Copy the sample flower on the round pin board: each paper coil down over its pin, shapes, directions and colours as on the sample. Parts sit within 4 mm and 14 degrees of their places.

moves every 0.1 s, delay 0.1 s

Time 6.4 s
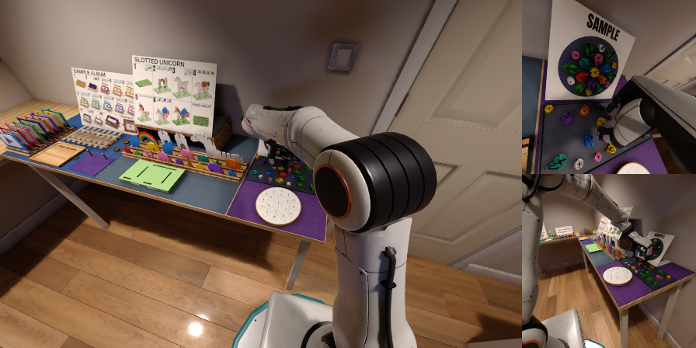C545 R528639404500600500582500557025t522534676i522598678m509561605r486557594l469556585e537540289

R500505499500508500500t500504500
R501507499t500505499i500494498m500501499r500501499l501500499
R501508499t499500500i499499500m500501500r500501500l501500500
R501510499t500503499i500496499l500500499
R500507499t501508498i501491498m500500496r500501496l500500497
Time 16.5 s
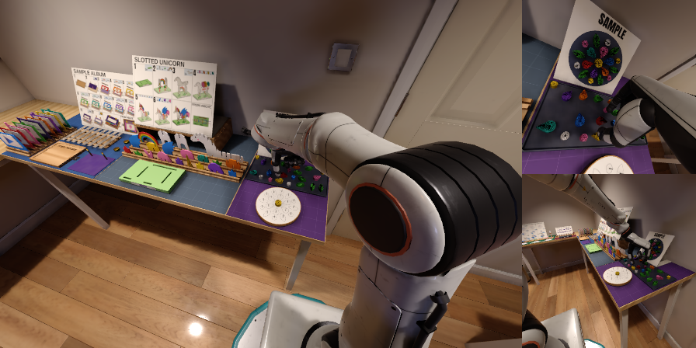C545 R529639396500600499564501577026t521533677i521599679m509561606r486557594l469556584e542534276

hold
R501499499
hold
hold
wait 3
R497500502
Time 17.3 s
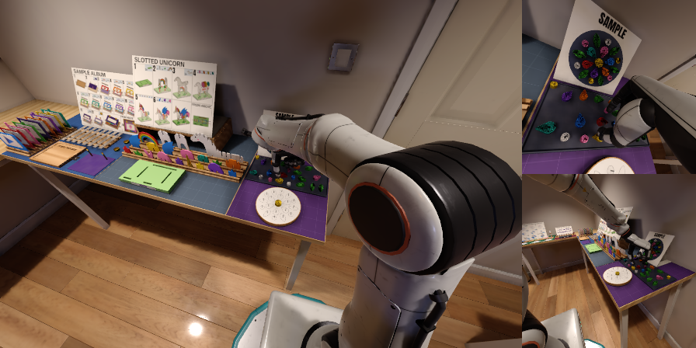C545 R529640396500600500564500577026t521533677i521599679m509561606r486557594l469556584e542534276

R494500504t500505500i500495500
R493501505t500507500i500493500
R494501504500499501500i500493500
R497504502t500503499i500496499l501500500
R500506500t501505499i501493499m500500496r500500497l501500498
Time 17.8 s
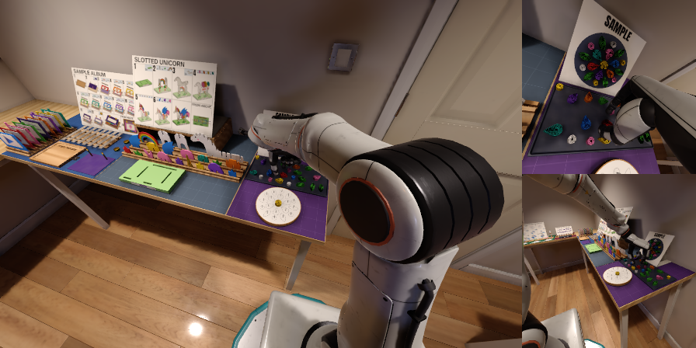C545 R526641398500600500563500578015t521540677i521592678m509561606r486557594l469556584e541535279

R501508499t500501500i500499500m500501500r500500499l501500500
R501508499r500500501l500500501
R501506498r500500501
R503503497
R505500496
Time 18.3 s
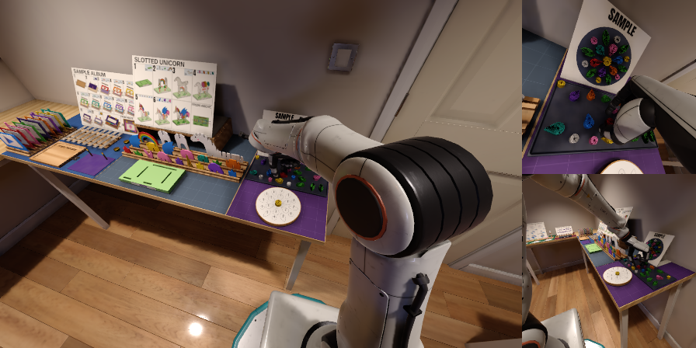C545 R527645398500600500563500578014t521541677i522591678m509562605r486557594l469556585e541536280

R507499494
R507499494
R506500495
hold
hold
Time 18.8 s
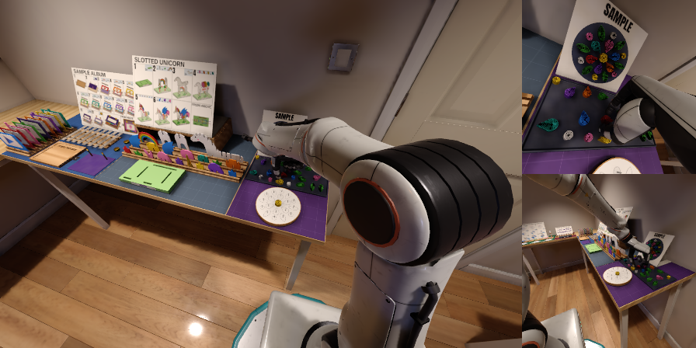C545 R529645396499600500563500578014t521541677i522591678m509562606r486557594l469556585e542535278

hold
Rt500506500i500494500
hold
Rt500506500i501493500
Rt500501500
Rt500504499i501494498m500499499r500500499l501500499
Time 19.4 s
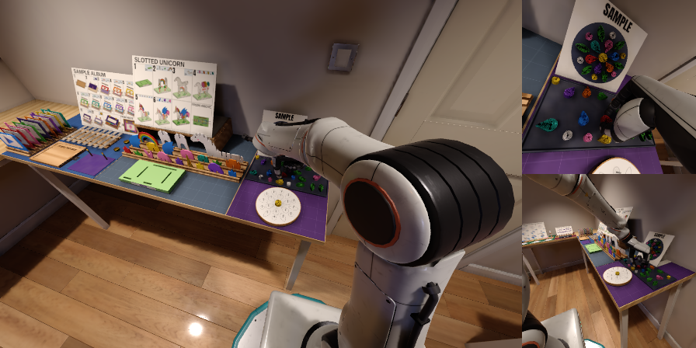C545 R529645396500600500563500578007t522546677i522586679m509562606r486557594l469556585e542535278

R501500499500500500500t500505498m500499495r500500496l501500496
Rt500507498i500493498
Rm500500495r500500496l501500496
Ri501494499m500500496r500501496l500501497
Rm500500496l500501497
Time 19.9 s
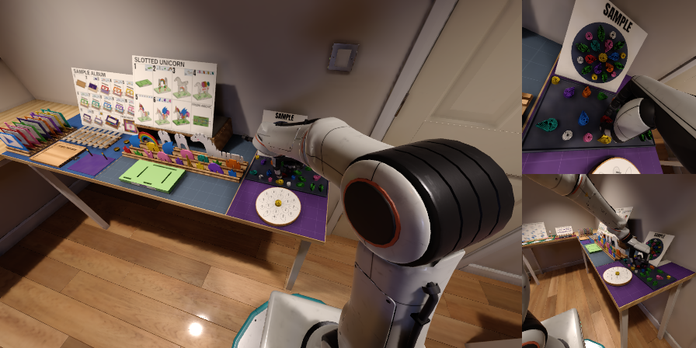C545 R529645396500600500563500578006t521546677i522585679m509562599r486557588l470556579e542535278

hold
R500498499m500500498r500501498l500501499
R500496499
R501491499
R501486499
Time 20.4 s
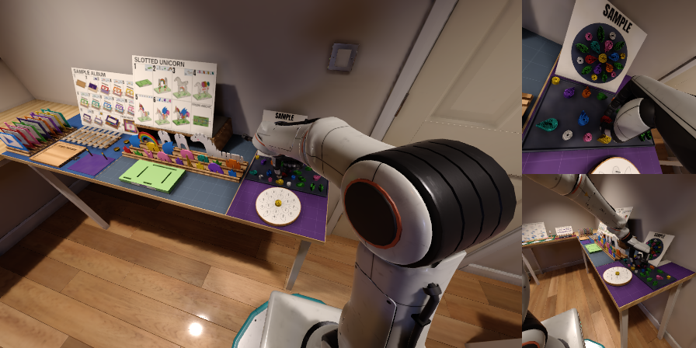C545 R529643396500600500563500577006t521546677i522585679m509562596r486558585l469558577e542535277

R500482496500499500500
R498481491500497500500
R495484484500494500500
R492488476500490500500
R489493468500487500500t502506499m500500499
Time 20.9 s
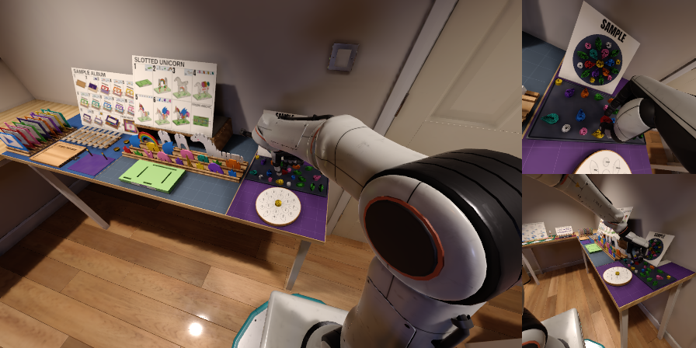C545 R527635389500600500556500583006t521546677i522585679m509562596r486558585l469558577e545532268

R487497463500485500500
R486499460499484500500
R486499460499484501500
R486499460499484501500
R486500460499484501500
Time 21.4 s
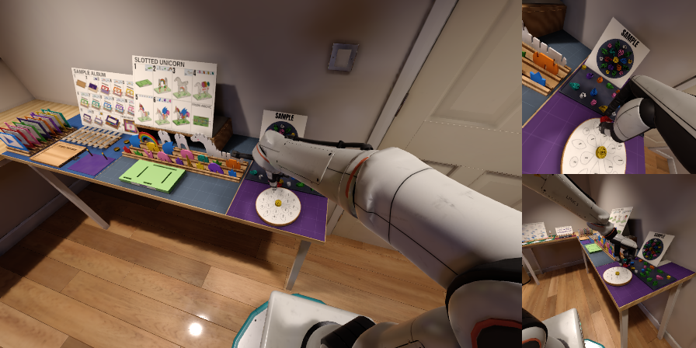C545 R519635369501600501529499596006t522546677i522585679m509562596r486558585l469558577e552530247

R487500462499485501500
R490501469499487501500
R492502478499490501500
R495502486499494501500
R498501492
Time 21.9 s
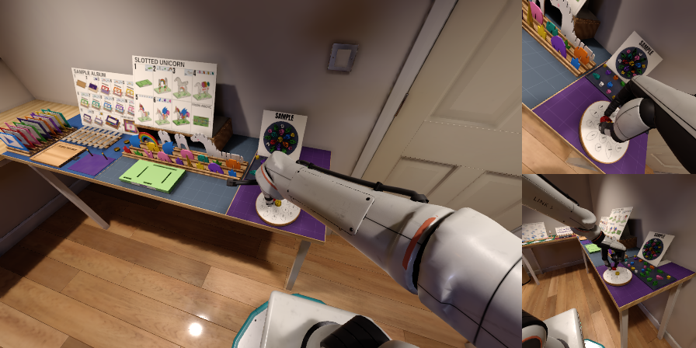C545 R514635354500600501508499600006t522546677i522585679m509562596r486558585l469558577e559531234

R499501496499499500500
R500501499
R500500500499500501500
R501500500499500501500
hold
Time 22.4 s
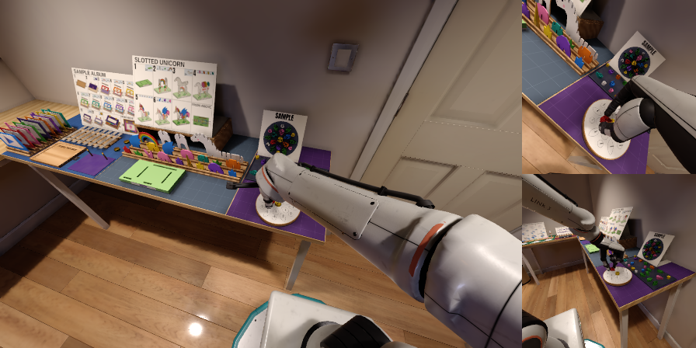C545 R513636353500600500508500600006t522546677i522585679m509562596r486558585l469558577e559531234

hold
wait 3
R499499501500498500500
R499500502500496500500
R500502501
R500503500t500505499i500496499
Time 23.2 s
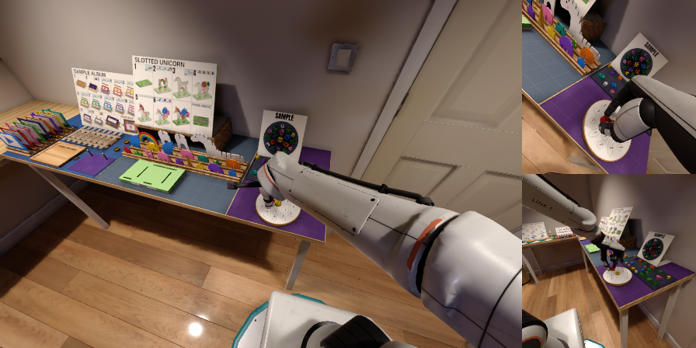C545 R513636354500600500504500600006t522546677i522585679m509562596r486558585l469558577e558531235

R500503500t500502500i500499500
R501503500t500499500i500501500
R501502500t500499500i500501500
R501501499t500498500i500502500
R502500499t500498500i499503500
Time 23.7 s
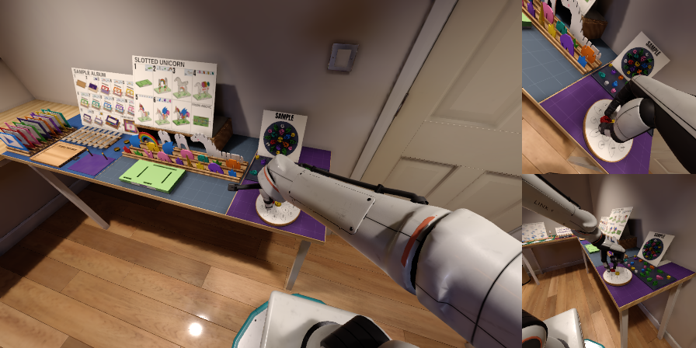C545 R513638354500600500504500600009t522544677i522586679m509562596r486558585l469558577e558531235

R503500500t500495499i499507499m500500502r500500501l500500501
R503499500m500500503r500500503l501498503
Rr500499506l501498504
Rt499500500i500501500m499500503r500499506l501498504
Rm499500503r500500503l500500502
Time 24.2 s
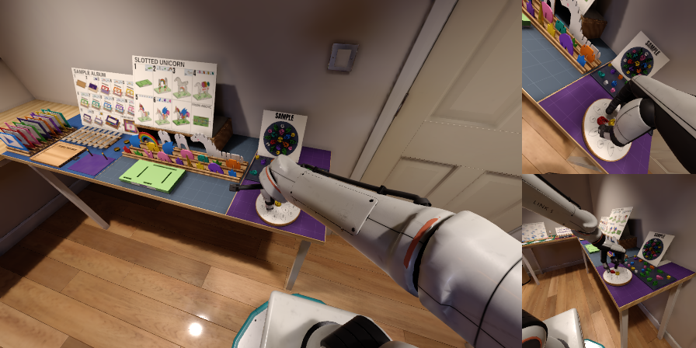C545 R514638354500600500504500600017t522539676i522593678m509562599r486557591l470555582e558531235

Rm499500503r500500502l500500503
R501498499m500500503r500500502
R501496499t500498500i499502500m500500503
R501494499m500500503
R501493501t500497500i500502500m500500503
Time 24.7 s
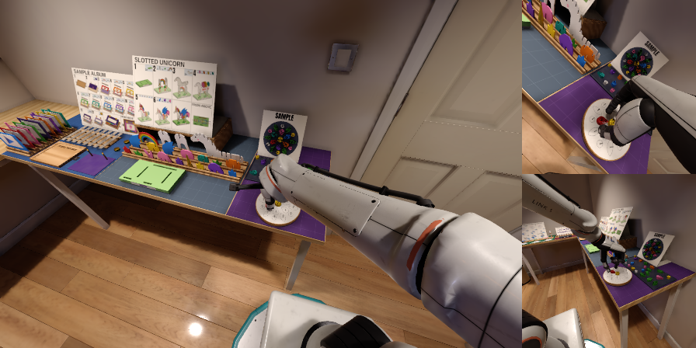C545 R514636354500600500504500600018t521539677i521595678m509562604r486557594l469555584e559531234

R499494505500501500500t500495500i500504500
R497496511500502500500
R494498520500503500500
R491498529500505500500
R489499536501507500500
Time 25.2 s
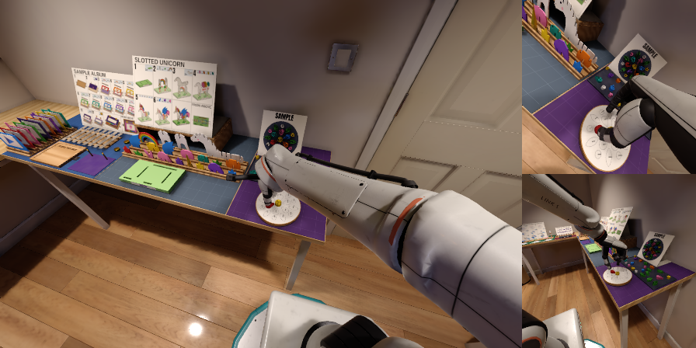C545 R511635362500600499509501600025t521534677i522599678m509562606r486557594l469555584e555530243

R487499540501508500500
R487499542501508500500
R487499543501507500500
R487499542501507500500
R488499541501508500500
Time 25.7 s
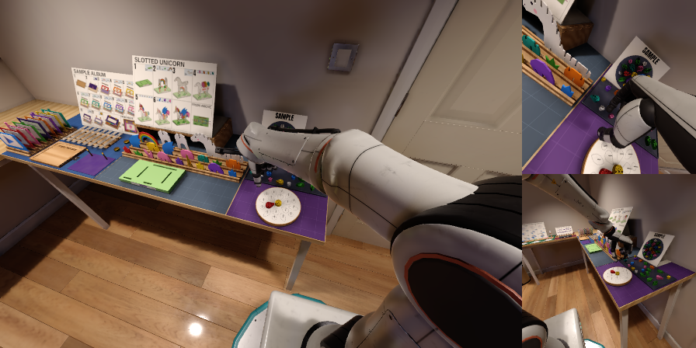C545 R504635385500600499523501597025t521534677i522599678m509562606r486557594l469555584e544531265

R490502536502507500500
R492505528502505500500
R495508518502503500500
R497509510502502500500
R499506504
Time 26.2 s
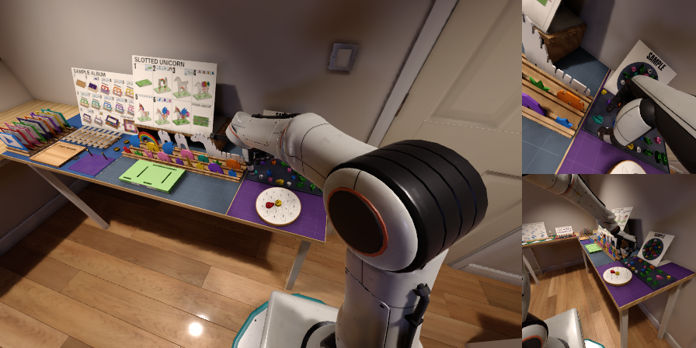C546 R493640398500600499531501595025t521534677i522599678m509562606r486557594l469555584e531537279

R500503501
hold
R501500499
hold
hold
hold
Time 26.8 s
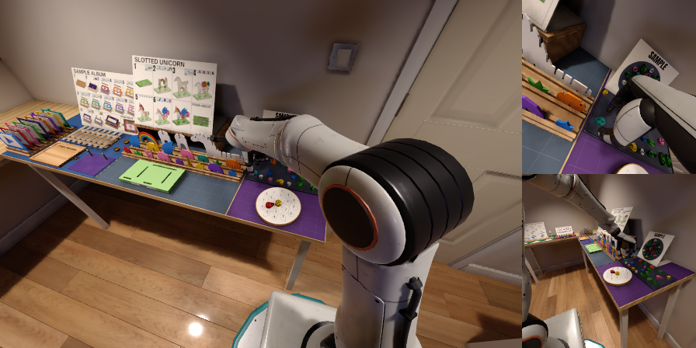C546 R493641399500600500531500595025t521534677i522599678m509562606r486557594l469555584e531538279

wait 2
R500500501t501506500i500494500
R500502502t501505499i500496499m500500498r500500499l501500499
R501504501t501503500i500498500m499500500r499500500l501500500
R501506499t500501500i500498500
R501508499t500503500i500496500m500500498r500500497l500501498
R500509499t500499500i500499500m501500500r500500501l500500501
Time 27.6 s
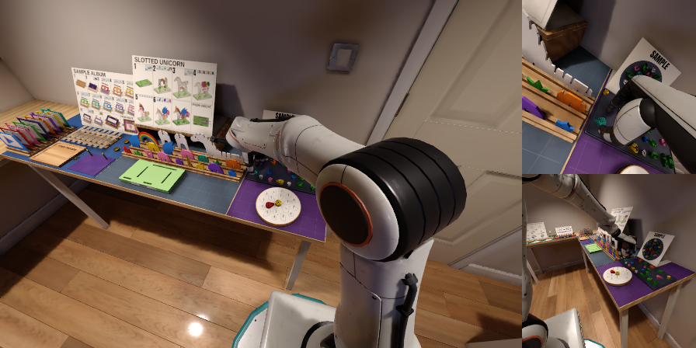C546 R493644399500600500531500595018t522538676i522594678m508562605r486557594l470555584e530538281

R501507499t500503499i500496499m500500499r500500499l500500499
R501504499t499500500i499501500m500500502r500500502l500500501
hold
Rr500500501
Rt500501500i500497500
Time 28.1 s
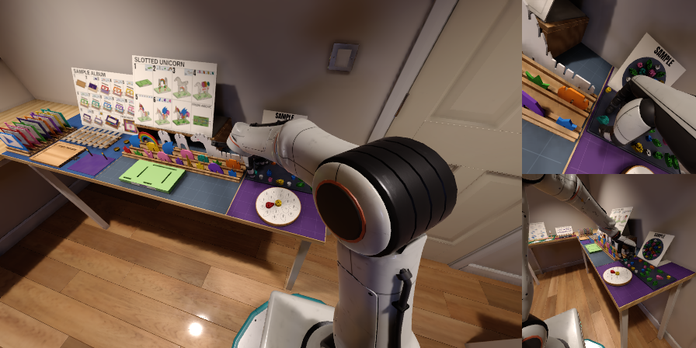C546 R493647400500600500531500595017t521540676i521594678m509561605r486557594l469556584e529539282

Rt500504500i500495500
Ri500495500
Rt500504500i500495500
Rt500503500i500495500
Rt500503500i501494500
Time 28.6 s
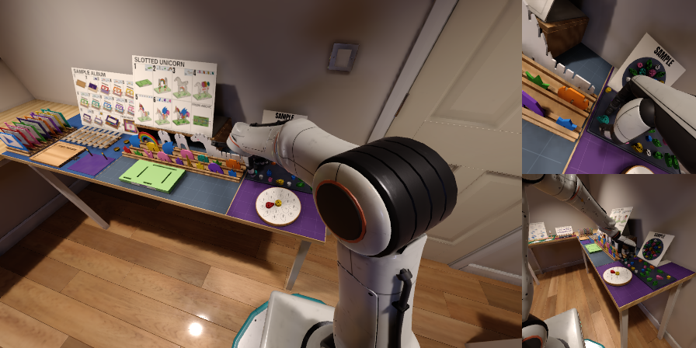C546 R493647400500600500531500595008t521545676i522587678m509561605r486557594l469556584e530539281

Rt500503500i501494500
Rt500502500i500497499m500500499r500500499
Rt500504499i500496498m500500496r500500496l501500497
Rt501507498i501494498m500499495l501501496
Rm500500495r500500496
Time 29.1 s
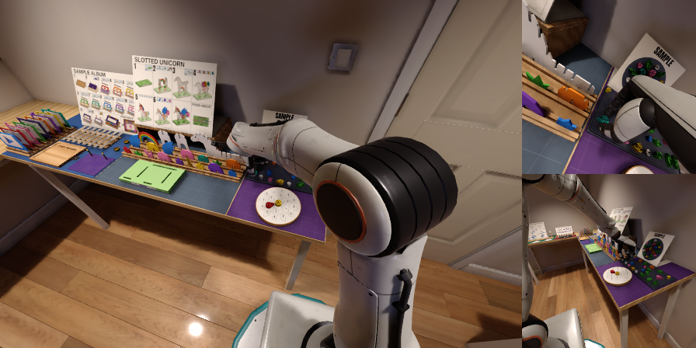C546 R493646400500600500531500595007t521545677i522584678m509562602r486557591l470556581e530539281

Rt501506499m500500495r500500496l500501497
hold
Rm500501497r500501497l500500497
R500497499
R500494499
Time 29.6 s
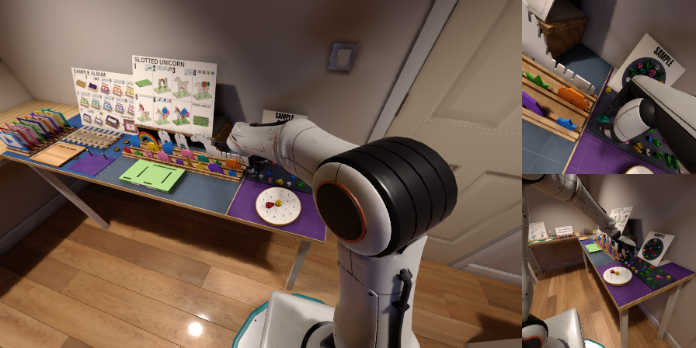C546 R493646400500600500531500595007t521545677i523584678m509563597r486558586l469557577e530539281

R501488499
R501483499500499500500
R501481498500497500500
R502482497500495500500
R503486494500491500500
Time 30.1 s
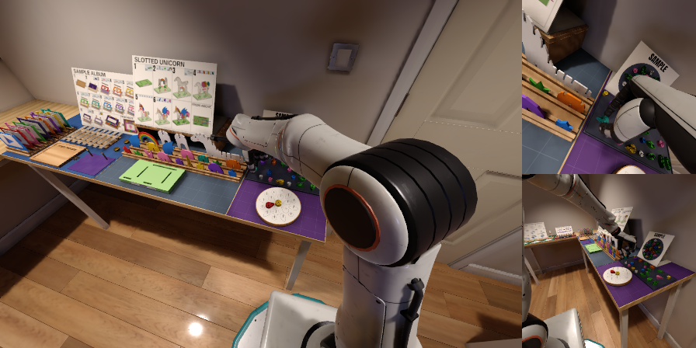C546 R493638399500600500527499596007t522545677i523584678m509563596r486558586l469557577e532537278

R504491492500487500500
R504495490500483500500
R505497489500481501500
R505499489499481501500
R505499489499481501500
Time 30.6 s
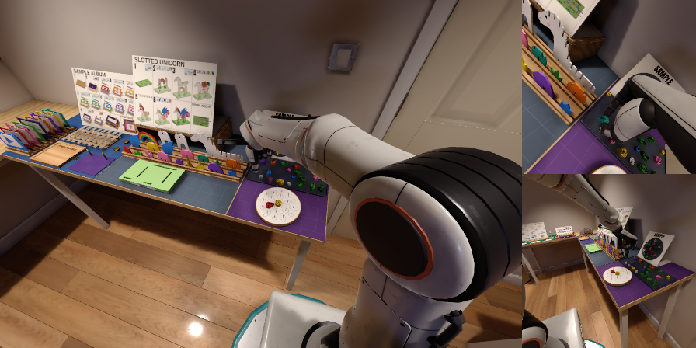C546 R495636394501600500496500600007t522545677i523584678m509563596r486558586l469557577e537534271

R505499489500480501500
R506498488500480501500
R505499489500481501500
R504500489500482501500
R505500489500482501500
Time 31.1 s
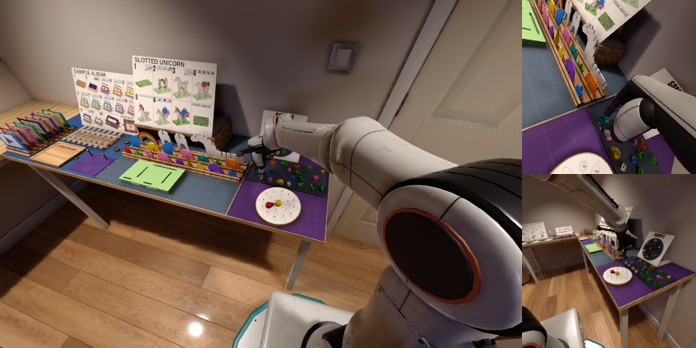C545 R504635389501600501461500592007t522545677i523584678m509563596r486558586l469557577e547531267

R505499489499481501500
R505499489499480501500
R505499489499480501500
R504499489499481501500
R504499489499481501500
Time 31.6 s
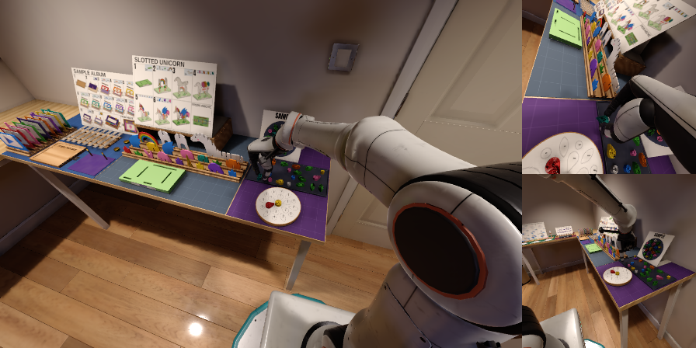C545 R506635383501600501431500572007t522545677i523584678m509563596r486558586l469557577e548531267

R505499489499480501500
R505499489499480501500
R505500489499480501500
R505500488499481500500
R505500489499481500500
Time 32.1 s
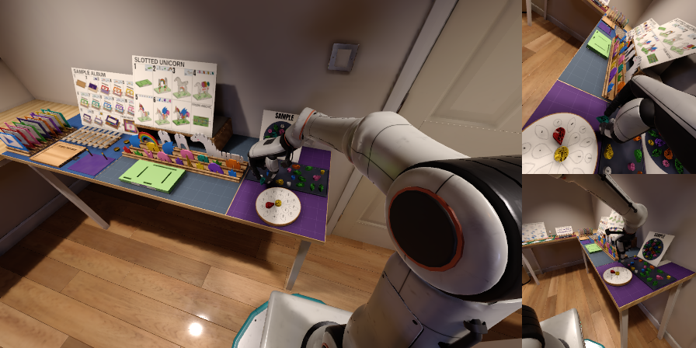C545 R509634378500600501409500543007t522545677i523584678m509563596r486558586l469557577e550532271

R505500488498480500500
R505500488498480500500
R505499489499481500500
R505500489499481500500
R505500489498481500500
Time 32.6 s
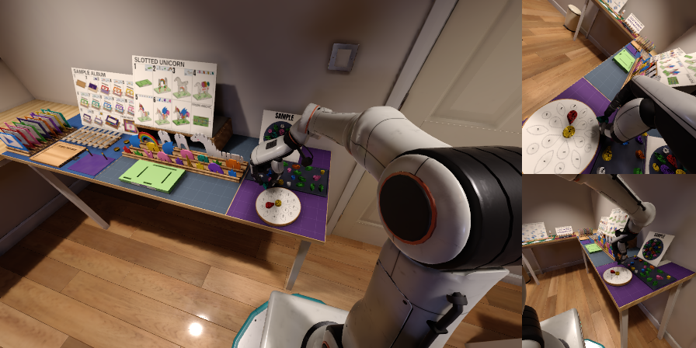C545 R511634372500600502400500507007t522545677i523584678m509563596r486558586l469557577e550534276

R505500489498481500500
R505500488498480499500
R505500488498480499500
R504500488498480499500
R504499489498481500500
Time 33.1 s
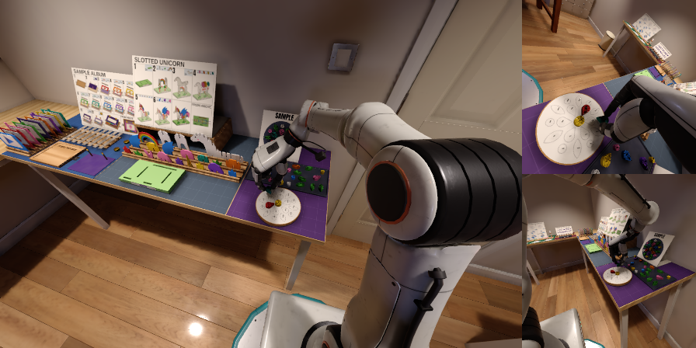C545 R513634366500600501405500470007t522545677i523584678m509563596r486558586l469557577e550536282

R504500489498481500500
R504500490499483499500
R504501491499487499500
R503502494498491499500
R502502496498494499500
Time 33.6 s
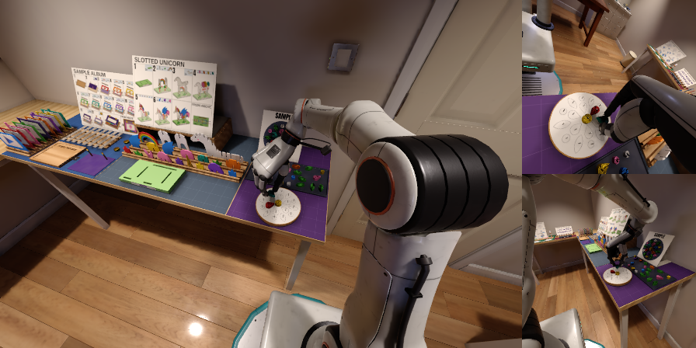C545 R515635362499600501416500445007t522545677i523584678m509563596r486558586l469557577e548538286

hold
R501500498
hold
hold
hold
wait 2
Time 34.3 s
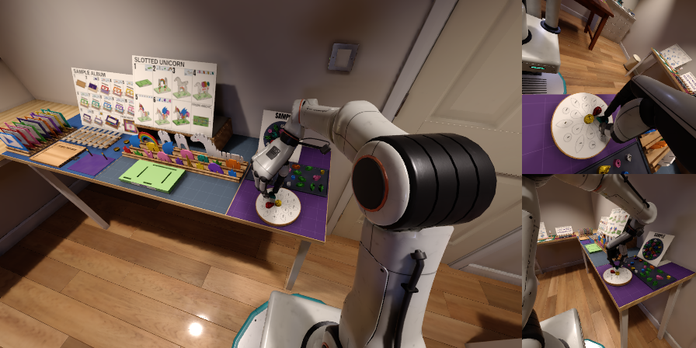C545 R515636361500600500418500443007t522545677i523584678m509563596r486558586l469557577e548538287

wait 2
R501500501500501500500
R501501502500503500500
R501503501
R501504499t501505499i500497499m500500499r500501499
R501504499t500502500i500499500r500500499
R501503499t500499500i500501500m500500501r500499500
